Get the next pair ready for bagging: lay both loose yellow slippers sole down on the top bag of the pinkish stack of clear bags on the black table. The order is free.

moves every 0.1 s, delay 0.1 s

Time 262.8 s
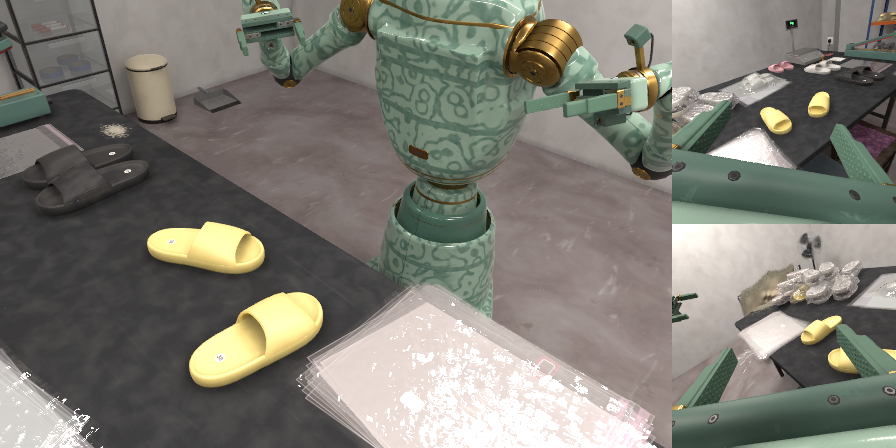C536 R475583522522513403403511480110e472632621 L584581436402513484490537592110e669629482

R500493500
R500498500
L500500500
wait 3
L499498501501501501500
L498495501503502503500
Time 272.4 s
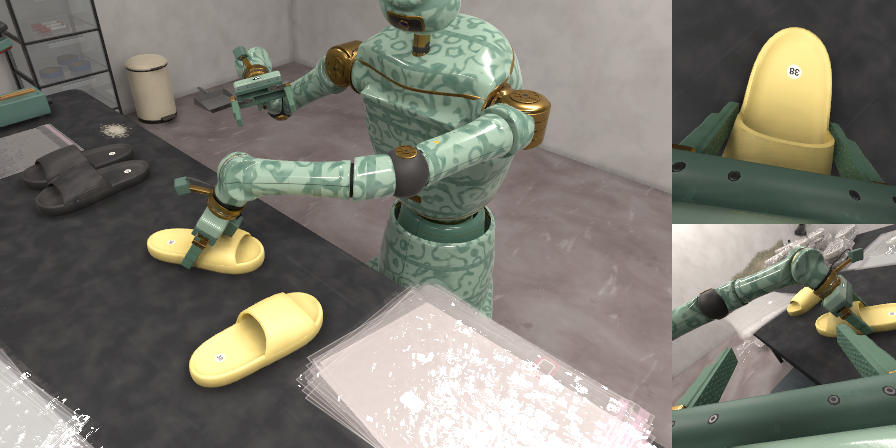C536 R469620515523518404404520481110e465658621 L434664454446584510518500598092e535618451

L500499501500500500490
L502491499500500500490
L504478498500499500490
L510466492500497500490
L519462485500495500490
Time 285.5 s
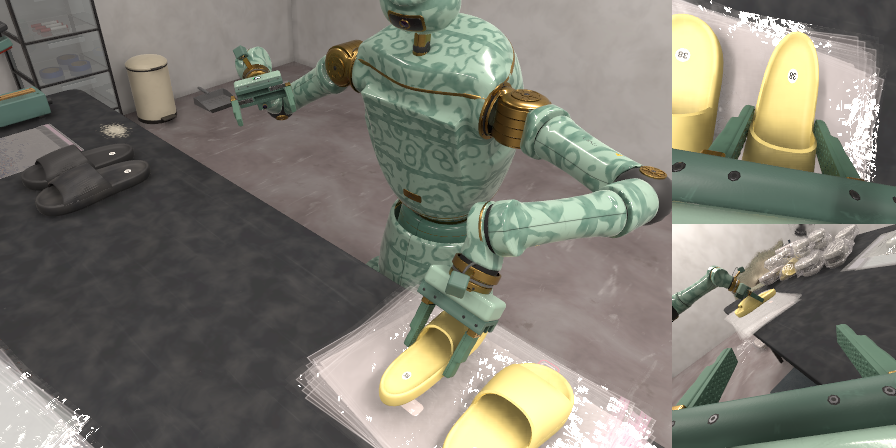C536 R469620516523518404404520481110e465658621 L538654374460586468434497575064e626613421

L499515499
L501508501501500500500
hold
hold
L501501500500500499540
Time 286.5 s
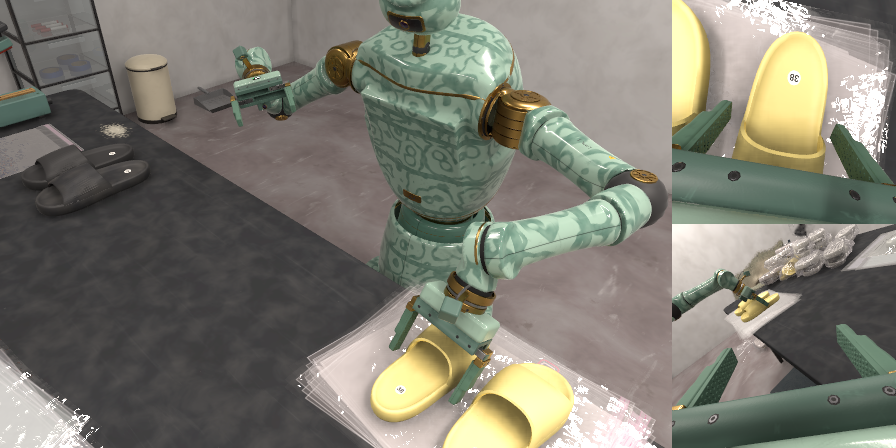C536 R469620515523518404404520481110e465658621 L537659373461588473435494575109e622613420

L504469504
L509457506
L513452509
L517454512500500499500
L521459515
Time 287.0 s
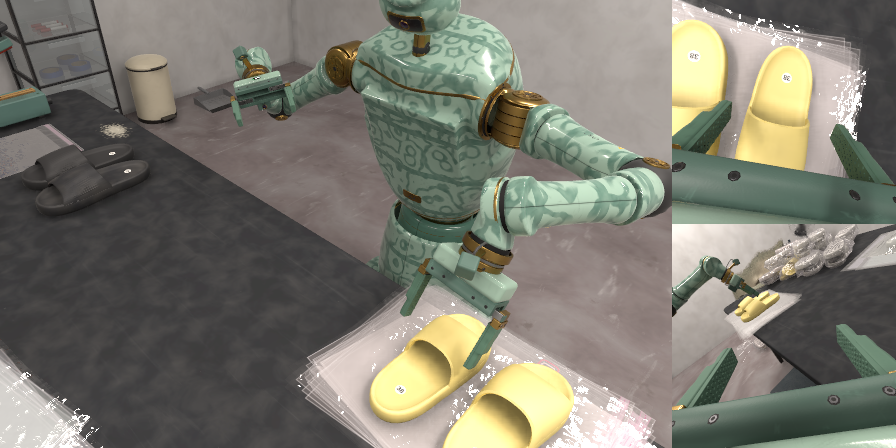C536 R469620515523518404404520481110e465658621 L541641376461588473434494575109e625609421

L522466516
L520473514
L512484509
L505494504
hold
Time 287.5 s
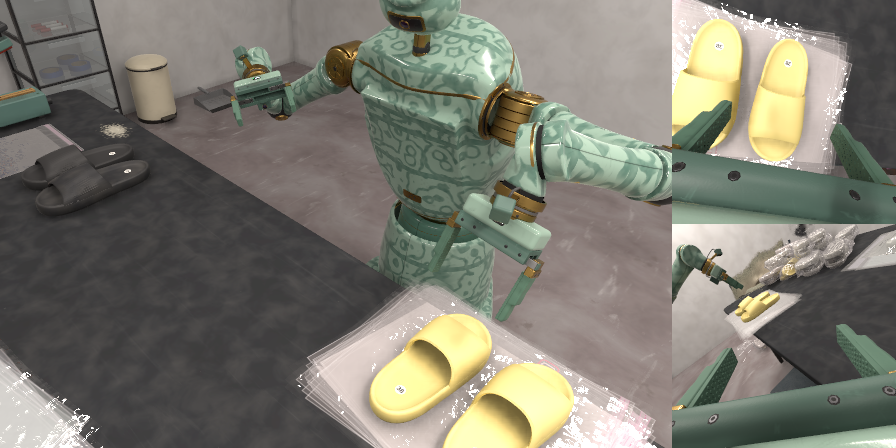C536 R469620515523518404404520481110e465658621 L550627382461588473434494575109e633605424

hold
hold
hold
hold
hold
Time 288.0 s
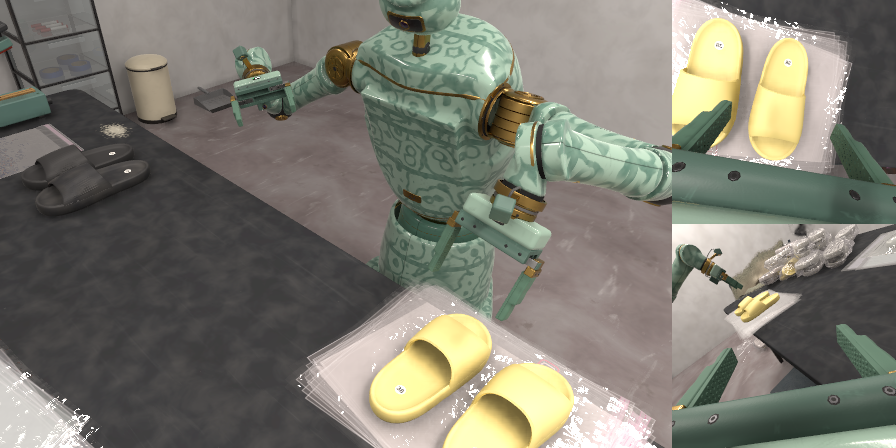C536 R469620515523518404404520481110e465658621 L550627382462588473434494575109e633605424

hold
hold
hold
hold
hold
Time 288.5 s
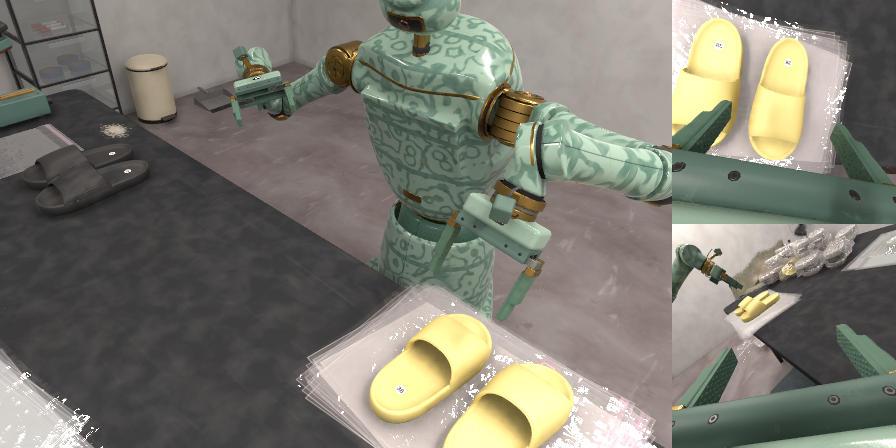C536 R469620515523518404404520481110e465658621 L550627382462588473434494575109e633605424

done
